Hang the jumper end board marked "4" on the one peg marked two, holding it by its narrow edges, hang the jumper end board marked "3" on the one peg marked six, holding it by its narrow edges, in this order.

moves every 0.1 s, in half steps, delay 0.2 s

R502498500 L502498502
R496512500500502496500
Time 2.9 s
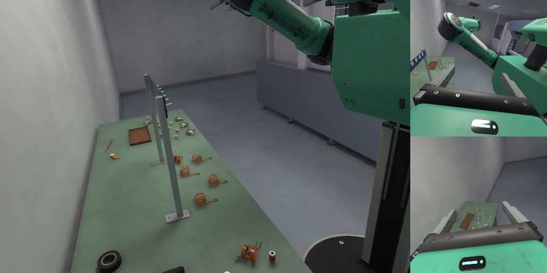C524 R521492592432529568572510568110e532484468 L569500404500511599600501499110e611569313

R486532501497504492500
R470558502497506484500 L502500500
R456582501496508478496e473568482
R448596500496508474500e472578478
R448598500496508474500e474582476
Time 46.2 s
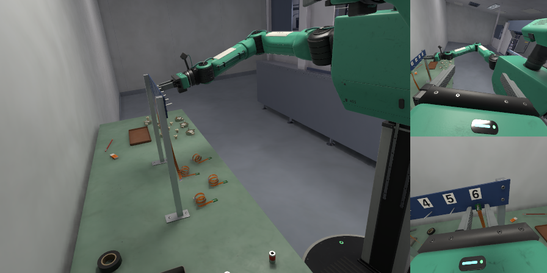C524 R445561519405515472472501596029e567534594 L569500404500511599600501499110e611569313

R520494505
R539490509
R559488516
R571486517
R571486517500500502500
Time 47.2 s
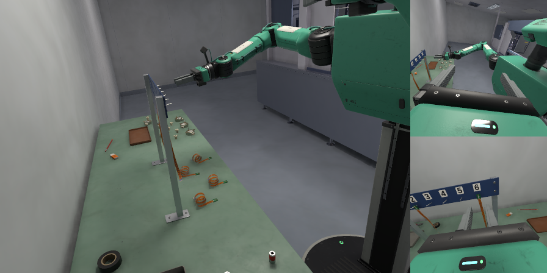C524 R467558525405514473472500596029e586528601 L569500404500511599600501499110e611569313

hold
hold
hold
hold
hold
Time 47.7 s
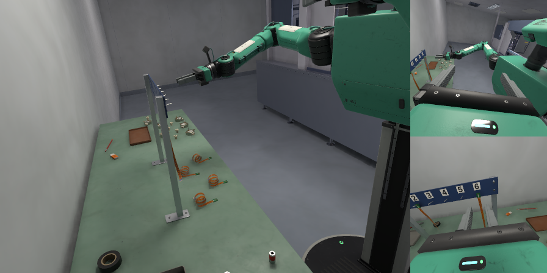C524 R468558525405514473472500596029e588527601 L569500404501511599600501499110e611569313

hold
hold
hold
hold
hold
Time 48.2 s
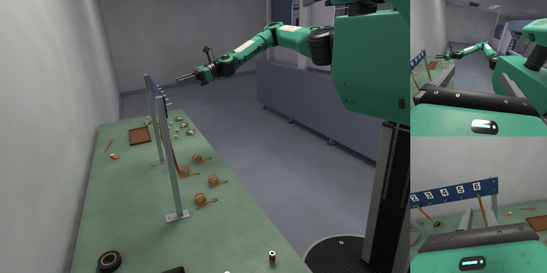C524 R468558525405514473472500596029e589527601 L569500404501511599600501499110e611569313

hold
hold
hold
hold
hold
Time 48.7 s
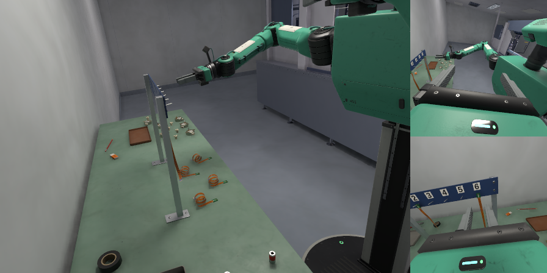C524 R468558525405514473472500596029e588527601 L569500404500511599600501499110e611569313

hold
hold
hold
hold
hold
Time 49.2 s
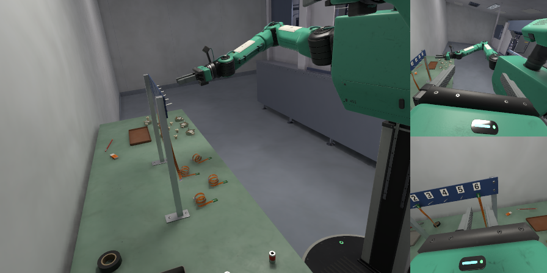C524 R468558525405514473472500596029e588527601 L569500404500511599600501499110e611569313

hold
hold
hold
hold
hold
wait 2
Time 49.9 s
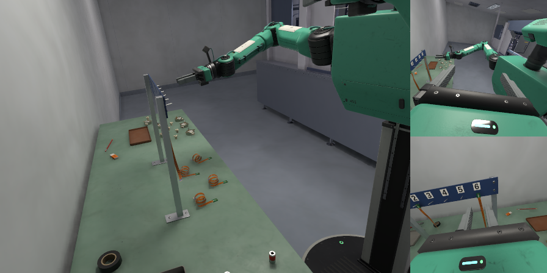C524 R468558525405514473472500596029e588527601 L569500404500511599600501499110e611569313

hold
hold
hold
hold
hold
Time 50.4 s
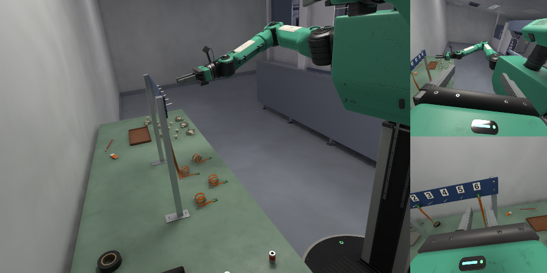C524 R468558525405514473472500596029e588527601 L569500404500511599600501499110e611569313

done
